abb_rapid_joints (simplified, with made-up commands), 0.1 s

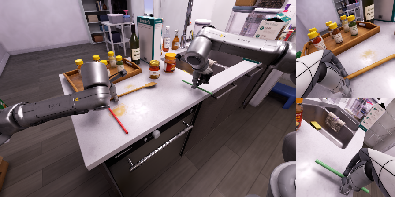R joints 74 80 -61 106 -116 107 -76, 574 -407 27, 0 0 -100, 39 -92 0, 0, tips 18 40 122, 20 59 123, 7 48 70, -11 45 62. L joints 70 38 -62 122 42 -99 112, 623 9 5, 8 -27 -96, -95 -31 0, 0, tips 18 -40 122, 19 -62 124, 7 -48 72, -11 -45 64. Torso joints 585. Camera 138 -24 384, 74 -20 -64, -26 -96 0
T_ROB_R: MoveAbsJ [74.3,79.7,-60.6,106.2,-115.8,106.6,-75.8], v10, fine, tool0;
T_ROB_R: g_MoveTo 0.0;
T_ROB_R: Set_thumb [18.0,40.2,122.1];
T_ROB_R: Set_index [19.6,58.5,122.9];
T_ROB_R: Set_middle [6.7,47.8,70.0];
T_ROB_R: Set_ring [-10.6,44.9,62.3];
T_ROB_L: MoveAbsJ [70.3,37.8,-61.9,122.3,42.2,-99.3,111.6], v10, fine, tool0;
T_ROB_L: g_MoveTo 0.0;
T_ROB_L: Set_thumb [17.9,-39.5,121.9];
T_ROB_L: Set_index [18.7,-62.0,124.4];
T_ROB_L: Set_middle [7.2,-48.0,71.8];
T_ROB_L: Set_ring [-10.7,-45.5,63.6];
Set_torso [585.1];

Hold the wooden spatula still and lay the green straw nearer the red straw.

T_ROB_R: MoveAbsJ [78.6,77.7,-65.3,106.2,-114.3,106.8,-72.8], v200, fine, tool0;
T_ROB_R: g_MoveTo 0.1;
T_ROB_R: Set_thumb [17.8,43.2,120.3];
T_ROB_R: Set_index [20.1,55.1,121.2];
T_ROB_R: Set_middle [6.7,48.0,69.6];
T_ROB_R: Set_ring [-10.6,45.0,62.0];
T_ROB_L: MoveAbsJ [70.3,37.9,-61.8,122.3,42.3,-99.2,111.6], v10, fine, tool0;
T_ROB_L: g_MoveTo 0.2;
T_ROB_L: Set_thumb [18.7,-43.8,120.4];
T_ROB_L: Set_index [19.2,-58.5,122.9];
